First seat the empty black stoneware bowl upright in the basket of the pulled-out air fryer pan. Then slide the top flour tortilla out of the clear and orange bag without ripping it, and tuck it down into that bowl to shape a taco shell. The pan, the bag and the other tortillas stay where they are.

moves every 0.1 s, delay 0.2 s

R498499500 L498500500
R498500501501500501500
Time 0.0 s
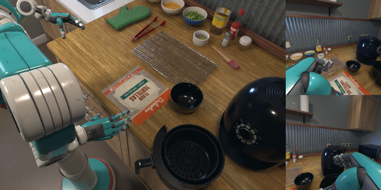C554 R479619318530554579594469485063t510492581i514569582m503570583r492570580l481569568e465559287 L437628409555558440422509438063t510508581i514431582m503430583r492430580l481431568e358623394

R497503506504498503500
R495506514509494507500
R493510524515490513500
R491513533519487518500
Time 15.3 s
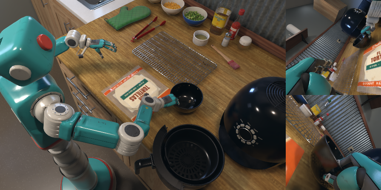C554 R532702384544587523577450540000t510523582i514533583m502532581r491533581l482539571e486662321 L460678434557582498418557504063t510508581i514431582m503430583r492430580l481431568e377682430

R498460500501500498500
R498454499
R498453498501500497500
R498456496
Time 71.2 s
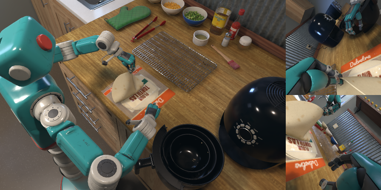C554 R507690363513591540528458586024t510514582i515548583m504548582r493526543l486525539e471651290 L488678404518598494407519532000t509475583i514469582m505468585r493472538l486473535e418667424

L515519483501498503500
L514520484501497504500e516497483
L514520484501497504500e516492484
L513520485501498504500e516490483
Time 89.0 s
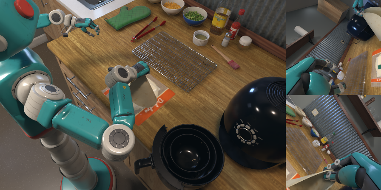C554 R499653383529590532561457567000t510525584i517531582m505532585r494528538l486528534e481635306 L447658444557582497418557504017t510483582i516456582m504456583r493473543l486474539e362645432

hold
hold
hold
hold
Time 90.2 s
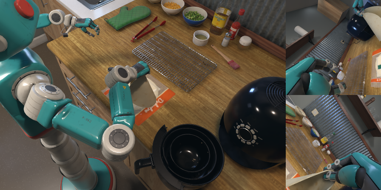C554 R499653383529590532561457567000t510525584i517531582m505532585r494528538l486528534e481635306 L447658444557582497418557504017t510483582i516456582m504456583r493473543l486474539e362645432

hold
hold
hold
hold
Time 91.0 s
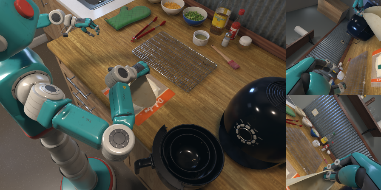C554 R499653383529590532561457567000t510525584i517531582m505532585r494528538l486528534e481635306 L447658444557582497418557504017t510483582i516456582m504456583r493473543l486474539e362645432

R505497496501516498500
R506497496501518498500
R507497496501518498500
R507497496501518497500
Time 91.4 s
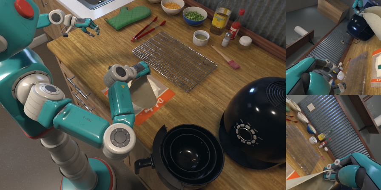C554 R501653382535590527569456557000t510525584i517531582m505532585r494528538l486528534e482638309 L447658444557582497418557504017t510483582i516456582m504456583r493473543l486474539e362645432

R506497496502518497500
R506497495502518498500
R506497495501518498500
R506497495501518497500
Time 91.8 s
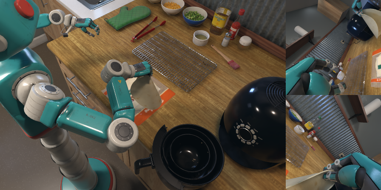C554 R504652380544588519580452536000t510525584i517531582m505531585r494528538l486528534e483641316 L447658444557582497418557504017t510483582i516456582m504456583r493473543l486474539e362645432

R506497494501518497500
R506497493501518498500
R505495495501517497500
R504494496501516497500e486531526
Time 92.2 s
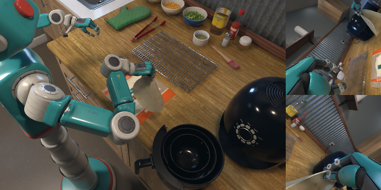C554 R508651377551586505585449510000t510525584i517531582m505531584r494528538l486528534e483644323 L447658444557582497418557504017t510483582i516456582m504456583r493473543l486474539e362645432

R505496493501516499500e472550532
R506500487500518501500e470542530
R506499487499518500500e477523527
R505497487499518500500e482512525
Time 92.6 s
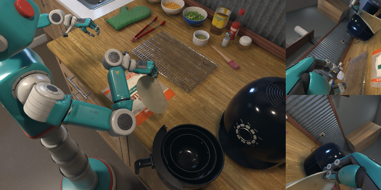C554 R510649374552585493584447488000t510525584i517531582m505531584r494528538l486528534e475658334 L447658444557582497418557504017t510483582i516456582m504456583r493473543l486474539e362645432

R505496487500519500500e486506523
R505497488500519499500e490503521
R505497488500518499500e493500519
R505496487500518500500e494497517
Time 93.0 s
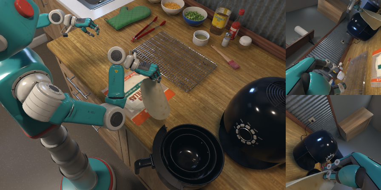C554 R512648370548585480579448468000t510525584i517531582m505531584r494528538l486528534e469662344 L447658444557582497418557504017t510483582i516456582m504456583r493473543l486474539e362645432

R505496487500518500500e496495516
R507499484501514500500e497497510
R511502479502508501500
R515505475502504502500
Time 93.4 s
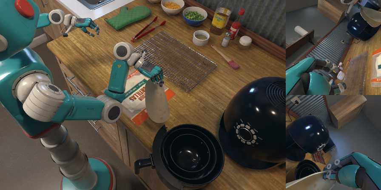C554 R515647364541585468567448447000t510525584i517531582m505531584r494528538l486528534e467661350 L447658445557582497418557504017t510483582i516456582m504456583r493473543l486474539e362645432

R517506473502501503500e503502490
R517507473502500503500e500504494
R516507474503500503500e501503493
R516507474503500503500e501501494
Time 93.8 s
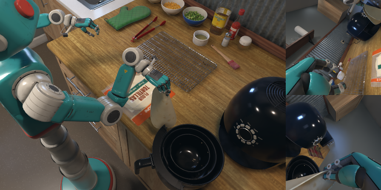C554 R520650354537588469567452444000t510525584i518531582m505531584r494528538l486528534e467663346 L447658444557582497418557504017t510483582i516456582m504456583r493473543l486474539e362645432

R516508474502500503500e500501496
R515510475502500503500
R514511476503500503500
R514513477503500503500
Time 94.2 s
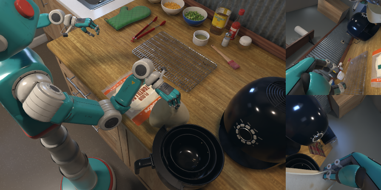C554 R528654342532591473570458442000t510525584i518531582m505531584r494528538l486528534e467664342 L447658444557582497418557504017t510483582i516456582m504456583r493473543l486474539e362645432

R513515478503500504500
R513515479503500504500
R513515479503500503500
R512516480503500503500
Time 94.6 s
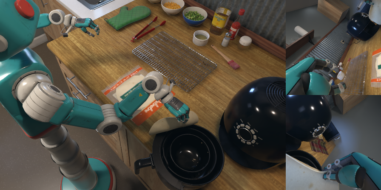C554 R533660334528593476571464440000t510525584i518531582m505531584r494528538l486528534e469664338 L447658444557582497418557504017t510483582i516456582m504456583r493473543l486474539e362645432

R511516481503500503500
R511516481503500503500
R510515482502500504500
R509515483502500504500
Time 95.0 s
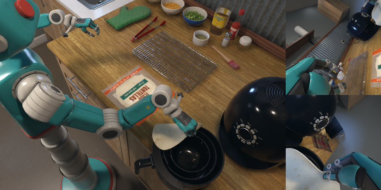C554 R538667326523595481573470439000t510526584i518531582m505531584r494528538l486528534e470663333 L447658444557582497418557504017t510483582i516456582m504456583r493473543l486474539e362645432

R509515484503500503500
R509516484503500503500
R509516485503500503500
R506511488502500502500
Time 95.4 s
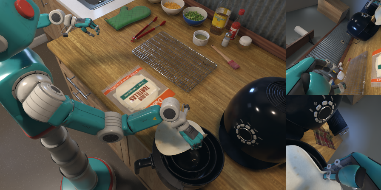C554 R543674319518597485574476438000t510526584i518531582m505531584r494528538l486528534e472662330 L447658444557582497418557504017t510483582i516456582m504456583r493473543l486474539e362645432

R502504494
hold
hold
hold
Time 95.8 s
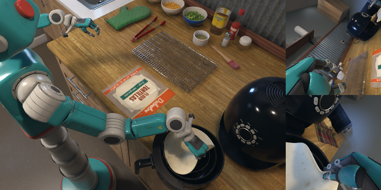C554 R545678315516598487575479437000t510526584i518531582m505531584r494528538l486528534e473660329 L447658444557582497418557504017t510483582i516456582m504456583r493473543l486474539e362645432

hold
R498499500
R498498500
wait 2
R499500499
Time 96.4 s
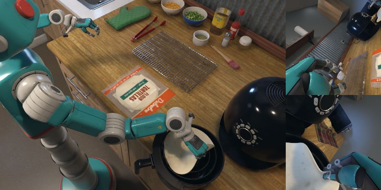C554 R545678315516598487575479437000t510526584i518531582m505531584r494528538l486528534e473660329 L447658444557582497418557504017t510483582i516456582m504456583r493473543l486474539e362645432

R502503495501500502500
R506506491502500503500
R507508489502500502500
R507509489502500502500
R507509490503500503500
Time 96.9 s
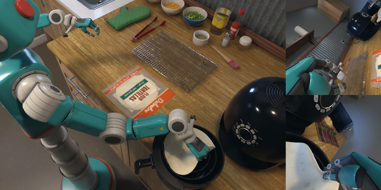C554 R547680313513599489576483437000t510526584i518531582m505531584r494528538l486528534e475658327 L447658444557582497418557504017t510483582i516456582m504456583r493473543l486474539e362645432

R506509492503500503500
R505509493503500503500
R503509493502500503500
R500505495502500502500
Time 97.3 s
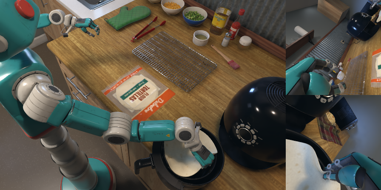C554 R550684309509599492576488436000t510526584i518531582m505531584r494528538l486528534e479652326 L447658444557582497418557504017t510483582i516456582m504456583r493473543l486474539e362645432

hold
R498499500
hold
hold
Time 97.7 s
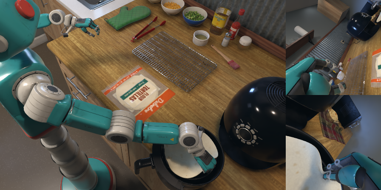C554 R551687308506600495576492436000t510526584i518531582m505531584r494528538l486528534e481649325 L447658444557582497418557504017t510483582i516456582m504456583r493473543l486474539e362645432

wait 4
R497499500
hold
R497498499
hold
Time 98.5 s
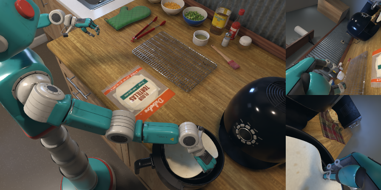C554 R551687308507600495576492436000t510526584i518531582m505531584r494528538l486528534e481649325 L447658444557582497418557504017t510483582i516456582m504456583r493473543l486474539e362645432

Rt501514496i497495498m498494496
Rt500506498i499501500m499501498r500500501l501499502
Rt500496498i499508500m500509498r500499504l501498503
Rt500493499i498509500m500511499l500499503
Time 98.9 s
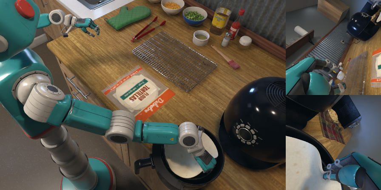C554 R551686308507600495576492436000t510526583i518533583m504532584r494528538l486527535e481650325 L447658444557582497418557504017t510483582i516456582m504456583r493473543l486474539e362645432

Rt500491499i498510500m500510499
Rt500495500i499506500m500505500r500500501l500500501
Ri500502500m500501500r500500501l500500501
Rr500500501l500500501
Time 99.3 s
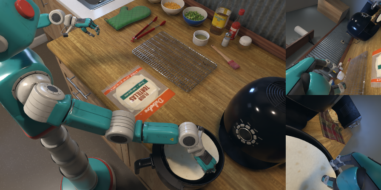C554 R551686308507600495576492436015t510519582i516543583m504544583r494527542l486526538e481650325 L447658444557582497418557504017t510483582i516456582m504456583r493473543l486474539e362645432

R498497499499500499500r500500501l500500501
R499493497498499498500r500500501
R499487497498498498500
R499481498499497498500
R497480501499494499500t500493500i500507500m500507500
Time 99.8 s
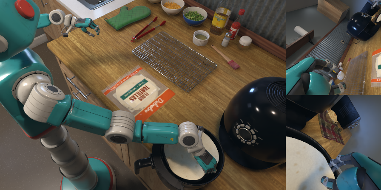C554 R551684307508599493577489437015t510519582i516543583m504543583r494527543l486526539e480650325 L447658444557582497418557504017t510483582i516456582m504456583r493473543l486474539e362645432

R493483505500492500500
R490489511501490502500
R486496516501487503500
R483500519501484503500
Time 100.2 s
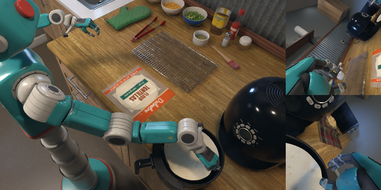C554 R550677309509599493582488445026t510513582i516549583m504549583r494527543l486526539e478654325 L447658444557582497418557504017t510483582i516456582m504456583r493473543l486474539e362645432

R482502521501484503500
R482503521502484503500
R482504521502484503500
R486503516501487503500
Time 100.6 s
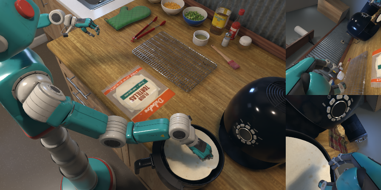C554 R544678318506600496593493464028t510512582i516550583m504550583r494527543l486526539e473660326 L447658444557582497418557504017t510483582i516456582m504456583r493473543l486474539e362645432

R493501508
hold
hold
hold
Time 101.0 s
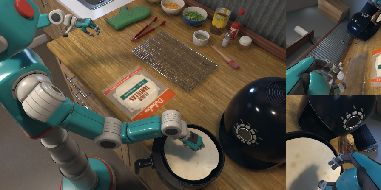C554 R540679323503600498598497479028t510512582i516550583m504550583r494527543l486526539e471663326 L447658444557582497418557504017t510483582i516456582m504456583r493473543l486474539e362645432

hold
hold
R500499499
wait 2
R499500499
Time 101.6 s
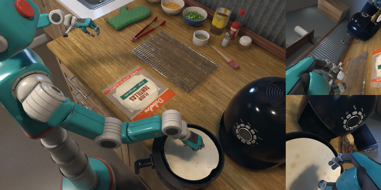C554 R540679323503600499598497478028t510512582i516550583m504550583r494527543l486526539e471662326 L447658444557582497418557504017t510483582i516456582m504456583r493473543l486474539e362645432

hold
R499501499501500500500
R499509498504499500500
R499518496508498500500
R500522496509497500500
R500522496509497500500
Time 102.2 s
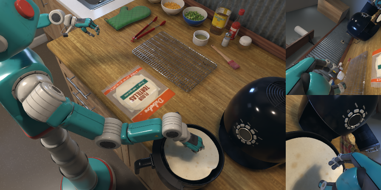C554 R540683323503600505598498479028t510512582i516550583m504550583r494527543l486526539e470663325 L447658444557582497418557504017t510483582i516456582m504456583r493473543l486474539e362645432

R500519497507498500500
R499516498505499500500
R499513499
R498511500
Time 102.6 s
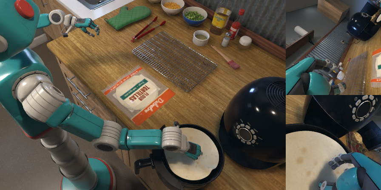C554 R541691322503599515598500483028t510512582i516550583m504550583r494527543l486526539e469664324 L447658444557582497418557504017t510483582i516456582m504456583r493473543l486474539e362645432

R498509501
R498509500
R499510500
R499510500
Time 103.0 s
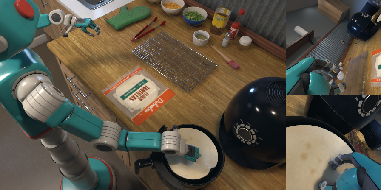C554 R541697322503599516598500483028t510512582i516550583m504550583r494527543l486526539e469665324 L447658444557582497418557504017t510483582i516456582m504456583r493473543l486474539e362645432

R499510500
R498509500
R498505500
hold
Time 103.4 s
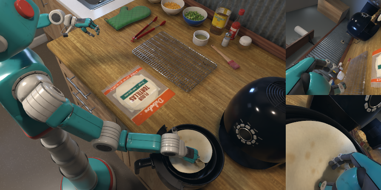C554 R541701322503599516598500483029t510512582i516550583m504550583r494527543l486526539e469665324 L447658444557582497418557504017t510483582i516456582m504456583r493473543l486474539e362645432

hold
hold
R499500500500498500500
R499503500500495500500
R499504500499494500500
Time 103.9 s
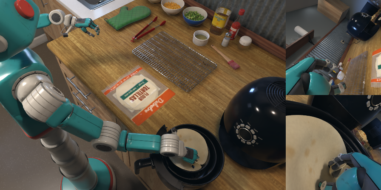C554 R540701323503599516599500484029t510512582i516550583m504550583r494527543l486526539e469665324 L447658444557582497418557504017t510483582i516456582m504456583r493473543l486474539e362645432

R498504500499493500500
R498504501499493500500
R498505501499493500500
R498505501500494500500
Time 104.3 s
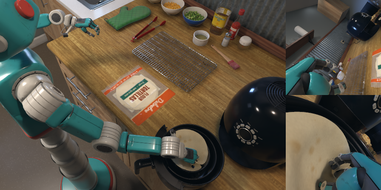C554 R540704323501599514600500494028t510512582i516550583m504550583r494527543l486526539e469664323 L447658444557582497418557504017t510483582i516456582m504456583r493473543l486474539e362645432

R498505500500495500500
R499504500
R499504500
R499504499
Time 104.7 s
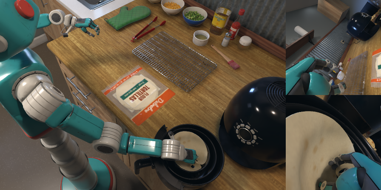C554 R540706323500599514600500501028t510512582i516550583m504550583r494527543l486526539e470663322 L447658444557582497418557504017t510483582i516456582m504456583r493473543l486474539e362645432

R499505499
R499504499
R498505499
R499499499t499500500
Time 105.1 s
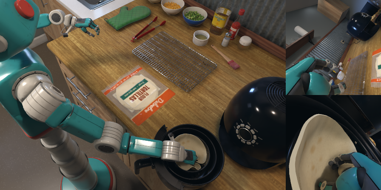C554 R541708323500599514600500501028t511512582i516550583m504550582r494527543l486526539e471662322 L447658444557582497418557504017t510483582i516456582m504456583r493473543l486474539e362645432

R498499500
R499500500
hold
hold
